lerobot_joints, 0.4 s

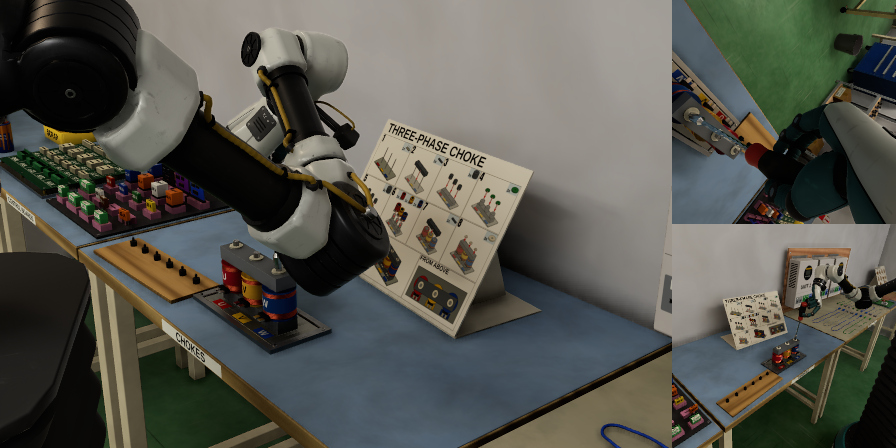R joints 21 42 107 67 -87 -112, 530 -352 275, 78 -8 -63, -25 87 -43, 24, tips 16 31 124, 23 71 125, 6 69 125, -10 43 56, -22 42 51. Torso joints 447. Base. Camera -737 -311 663, 93 -11 -35, -12 -99 -1
{"j1.pos": 21.3, "j2.pos": 41.8, "j3.pos": 107.4, "j4.pos": 67.4, "j5.pos": -87.2, "j6.pos": -112.1, "grip.pos": 25, "thumb_x.pos": 15.8, "thumb_y.pos": 31.1, "thumb_z.pos": 123.8, "index_x.pos": 23.2, "index_y.pos": 71.2, "index_z.pos": 124.8, "middle_x.pos": 6.2, "middle_y.pos": 69.1, "middle_z.pos": 125.1, "ring_x.pos": -10.0, "ring_y.pos": 43.3, "ring_z.pos": 55.9, "little_x.pos": -22.0, "little_y.pos": 41.9, "little_z.pos": 50.8, "t1.pos": 446.5, "forward.pos": 0.0, "left.pos": 0.0, "turn_left.pos": 0.0}

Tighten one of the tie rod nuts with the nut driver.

{"j1.pos": 16.1, "j2.pos": 36.4, "j3.pos": 115.3, "j4.pos": 49.3, "j5.pos": -82.3, "j6.pos": -95.1, "grip.pos": 10, "thumb_x.pos": 17.2, "thumb_y.pos": 56.0, "thumb_z.pos": 113.8, "index_x.pos": 21.8, "index_y.pos": 59.0, "index_z.pos": 121.9, "middle_x.pos": 5.5, "middle_y.pos": 55.1, "middle_z.pos": 119.9, "ring_x.pos": -10.2, "ring_y.pos": 42.9, "ring_z.pos": 55.6, "little_x.pos": -21.4, "little_y.pos": 41.1, "little_z.pos": 51.6, "t1.pos": 446.5, "forward.pos": 0.2, "left.pos": -0.1, "turn_left.pos": 0.0}
